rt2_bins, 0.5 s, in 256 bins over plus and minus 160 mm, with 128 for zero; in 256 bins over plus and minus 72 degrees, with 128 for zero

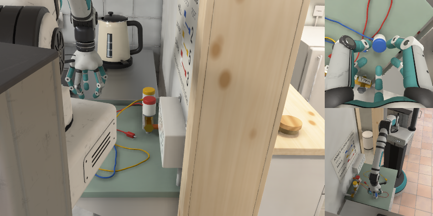R 694 190 103, -1 0 -100, 99 -10 -1, 59, tips 0 -37 146, 36 -12 147, 22 31 146, -22 31 146, -35 -12 146. Base. Camera -324 -282 625, 87 18 -46, 23 -97 6

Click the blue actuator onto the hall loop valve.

0 128 130 120 128 127 129 158 128 128 128 128 128 128 128 128 128 128 128 128 128 128 128 128 128 128
